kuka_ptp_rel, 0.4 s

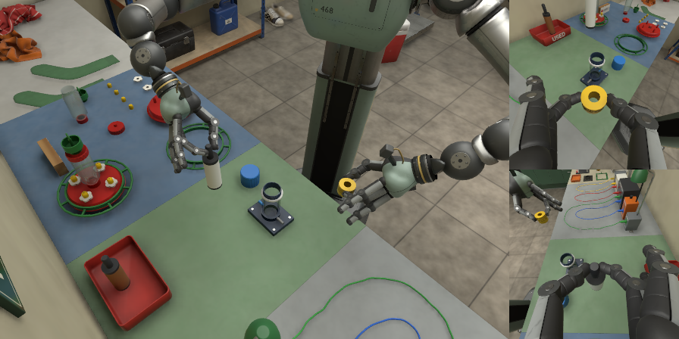R joints 62 53 -50 96 -63 14 149, 623 -149 283, 27 76 -59, 94 -34 0, 9, tips 0 -14 144, 23 78 145, 0 13 146, -23 81 144. L joints 33 58 -30 108 -64 14 139, 522 166 206, 19 -79 -58, -97 -24 1, 30, tips 0 25 145, 23 -84 143, 0 -23 146, -23 -84 143. Torso joints 833. Base. Camera 1077 196 862, -58 -29 -76, -45 89 0

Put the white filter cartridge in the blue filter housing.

R: PTP_REL {A1 1.75, A2 -6.70, A3 -3.38, A4 2.89, A5 -1.57, A6 0.58, A7 -1.13}
R: GRIP(0.0)
L: PTP_REL {A1 -0.03, A2 0.02, A3 0.02, A4 0.05, A5 0.02, A6 -0.01, A7 0.01}
L: GRIP(15.4)
